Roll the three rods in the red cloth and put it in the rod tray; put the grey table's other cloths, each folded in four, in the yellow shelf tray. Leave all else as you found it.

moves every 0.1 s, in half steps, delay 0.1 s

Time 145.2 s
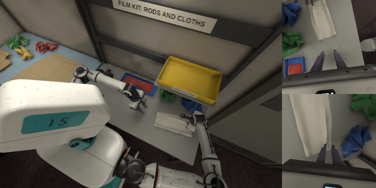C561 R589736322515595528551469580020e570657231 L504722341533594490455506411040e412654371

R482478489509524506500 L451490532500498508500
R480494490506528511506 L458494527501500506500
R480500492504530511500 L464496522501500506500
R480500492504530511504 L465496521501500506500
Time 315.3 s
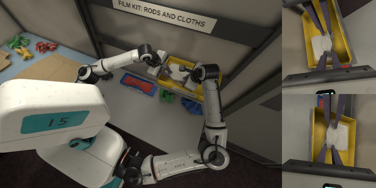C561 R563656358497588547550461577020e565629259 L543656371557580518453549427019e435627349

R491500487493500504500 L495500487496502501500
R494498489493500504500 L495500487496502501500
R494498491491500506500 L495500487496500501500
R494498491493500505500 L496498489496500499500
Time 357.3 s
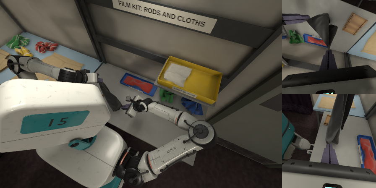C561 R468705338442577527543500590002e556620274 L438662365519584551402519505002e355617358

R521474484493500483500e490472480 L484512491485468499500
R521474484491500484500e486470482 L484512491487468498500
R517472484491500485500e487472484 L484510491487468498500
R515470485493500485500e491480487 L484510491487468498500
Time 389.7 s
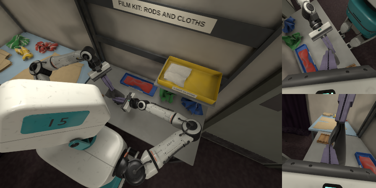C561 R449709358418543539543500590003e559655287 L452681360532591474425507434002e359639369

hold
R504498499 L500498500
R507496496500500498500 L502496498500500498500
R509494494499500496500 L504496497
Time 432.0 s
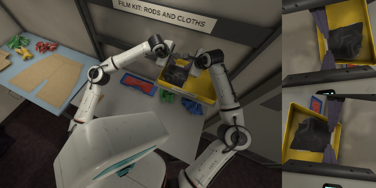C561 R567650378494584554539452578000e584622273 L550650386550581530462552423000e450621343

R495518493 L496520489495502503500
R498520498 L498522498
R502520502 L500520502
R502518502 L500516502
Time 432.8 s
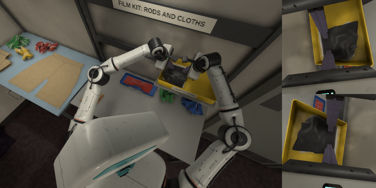C561 R567656377493586551540456580000e585624273 L549656384548584527460547421000e449624345

R504500511502500500500 L506500511502500500500
R504500511 L506498511
R506498511504500499500 L507498513504500497500
R507498513504500499500 L507500515505500497500
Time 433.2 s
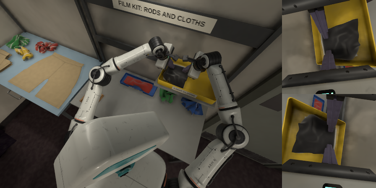C561 R568656379493586551540455580000e584624275 L550656386548584527460548422000e451624344

R509500515504500497500 L507500517
R507500515504500497500 L509498516504500497500
R507500513504500497500 L509498516505500497500
R507500513504500499500 L507500515
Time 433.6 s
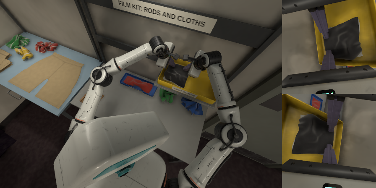C561 R569656382494584553539453579000e583625276 L552656390549582530461551423000e452625344

R507500513504500499500 L507500513504500497500
R506500511504500499500 L507500513504500497500
R502498510 L504500511
R504498507 L506500509
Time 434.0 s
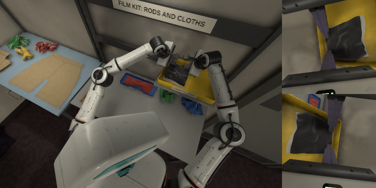C561 R571656385495583556539450578000e583626277 L554656393551580532462554425000e453626344

R503500505
hold
hold
hold
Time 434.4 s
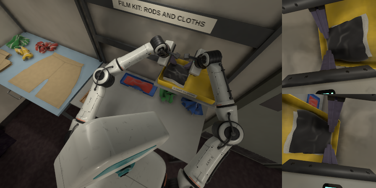C561 R571656386495583556539450577000e582626278 L554656394551580532462554425000e455626344

hold
R500492498 L498490500
R499486496 L498482498
R499480496 L499476494
R499480496 L499476494
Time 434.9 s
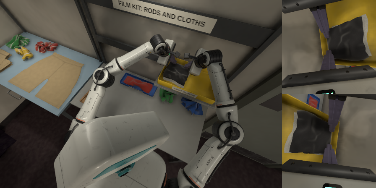C561 R571654385495583556539450577000e581625278 L554654394551580532462554425000e455625343

R499478494 L497474495
R498478492 L495474493
R500478490 L494476489
R500478490 L491480485500500498510
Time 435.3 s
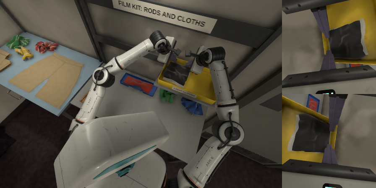C561 R571650384495583556539450577000e580623277 L553648392551580532462554425000e456622341

R501478484 L484480479499498496506
R500482478498500502510e507484482 L476478472497498495507
R498482470498498502507 L466478464497500495500
R500480461498498502508 L456480456495500495506
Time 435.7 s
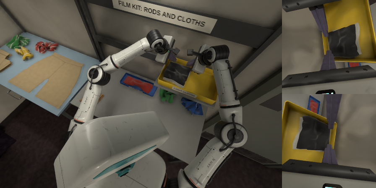C561 R571645381494583556539451578000e581621275 L550643388553579532465555424002e449620343

R500482451499498504500 L446480445495500493500e420484510
R500482439499498506510 L437482439495500493503
R498482429497498507500 L430486436493498493500
R497484421497498505504 L426494437490498492504
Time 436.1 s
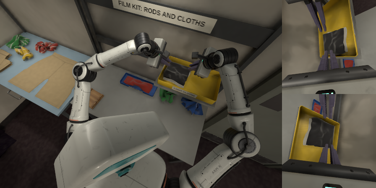C561 R571641370491583555539452578010e588619266 L538639377557576530468555423009e432617345

R495488413497498505500 L415506442488496492500
R490490410497496507504e538504433 L404516446484494493503
R486496411494496511500e532506436 L392528450482492491500
R482506412493496516504e531514441 L387540453480492492503
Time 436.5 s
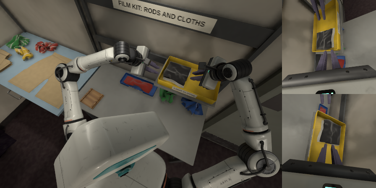C561 R570638352487583554540454579018e596620253 L520640364561575527474550418016e410620345

R477518407491494518500e533526438 L398552459480492492500
R477526403489494518504e530532437 L418562465478490490503
R475538403488494521500e528540437 L444580473475482489500
R472546410488494523505e526544436 L463596479473474487503
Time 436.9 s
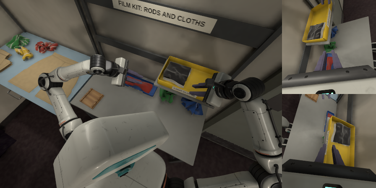C561 R565641331475583550542463583026e603625238 L498650355565573521485540410022e386632341

R475550424488494523500 L476616482473470485500
R475554438490494522500 L483632485474470483500
R472562453493494524500 L490634492476470482500
R471570465497496525504 L497626496478474484500
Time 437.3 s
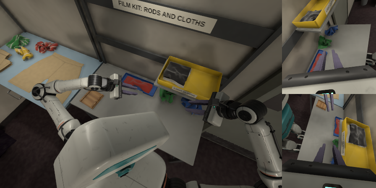C561 R560652314460581543544476586031e608635225 L492675350569569522509522403025e372646334

R470578473499496527500 L513618504484482483500
R467584478499496527500 L529612511492488479503e504534507
R465586487499496525500 L542606516498492480500
R465584491498498523504 L553596520498492480500
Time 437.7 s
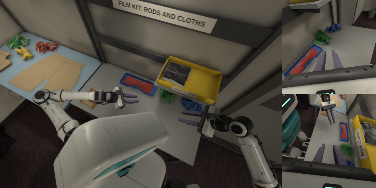C561 R553669308444572541545486588035e610647213 L495702351575561525526507404025e369655332

R468580494498498521500 L559584521498492482500
R471574498500498518500 L561572520499494484500
R476568501500498518500 L560556523500496488500e546584517
R478560502501500516500 L556546524500496492500e544592504
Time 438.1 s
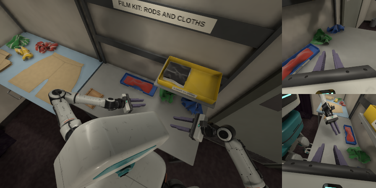C561 R545686306432563539545494589039e609654208 L507721354582551527531501405028e379668339

R480552504503502514500 L552538526503496493500e540582498
R480546504504502511500 L552532526503498495500e543566500
R483542505504502511500 L549526523e545552503
R483536505502502510500 L547522519502500498500e544542504
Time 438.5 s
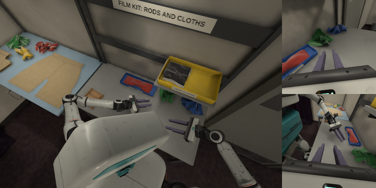C561 R541699307426554540546497589039e609657208 L519730359584546528532500405028e388685340

R485532507502502508500 L542518518e539538500
R485528507504502507500e502502512 L538514515502498498500e536536497
R487524505504500507500 L533512512e531534494
R491520504501500506500 L529508511502500498500e527530493
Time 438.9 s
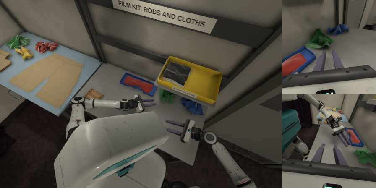C561 R537706309423548542547499588039e610659210 L528734362585545529532500405028e397694340

R493520504501502504500 L526508509e523524493
R493516504501502504500 L522508510e524520495
R493514504501500504500 L520504508e522516496
R493512504500500502500 L518504507e517514495
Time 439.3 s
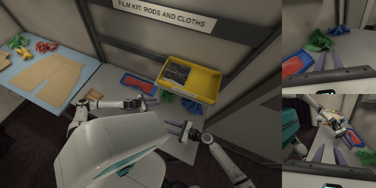C561 R535710310421544543548500588039e610660211 L534736365585544529532500405028e402699339

R496506501 L511502504e511510496
Le504504499
R500500500
hold
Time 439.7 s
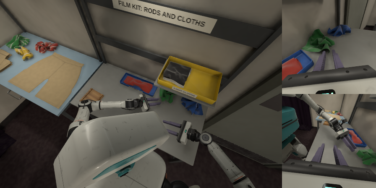C561 R534712310421543543548500588039e610661212 L537737365585544529532500405028e405701338

hold
L502502502
L504506501
L508510500e508516490
L513512502e514522487
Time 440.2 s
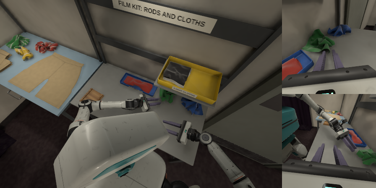C561 R534712310421543543548500588039e610661213 L537737365585544529532500405028e405702338

L519512504e520524488
R500500500500500502500 L522512508e524522489
L525510505500500498500
L526506507
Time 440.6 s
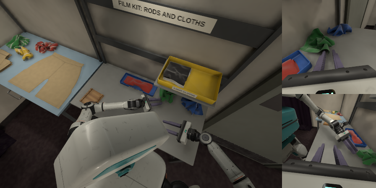C561 R534712310421543543548500588039e610661213 L541740366585544529532500405028e409706336

L522504506
L517502505
L511502504
L509500504500500500492
